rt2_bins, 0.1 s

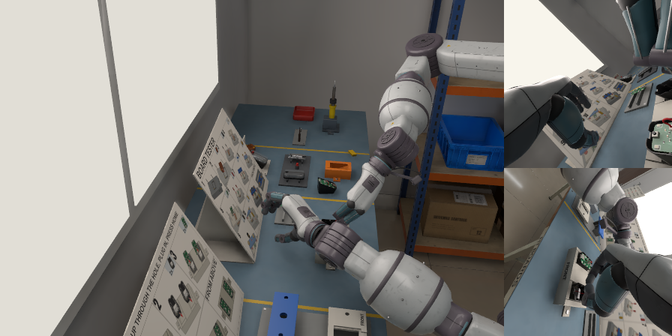R 660 -39 872, 51 -18 -84, 33 94 0, 0, tips 24 47 134, 28 66 136, 9 55 84. L 829 30 888, 59 -40 -70, -41 61 -68, 57, tips 21 -19 153, 30 -97 155, 5 -97 154. Base. Camera 709 1095 1660, 15 -86 -49, -99 -17 0

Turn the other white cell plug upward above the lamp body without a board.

0 128 128 128 132 142 128 255 128 128 128 128 128 128 128 128 128 128 128 128 128 128 128 133 128 128 128 128 128 128 128 128 128 128 128 128
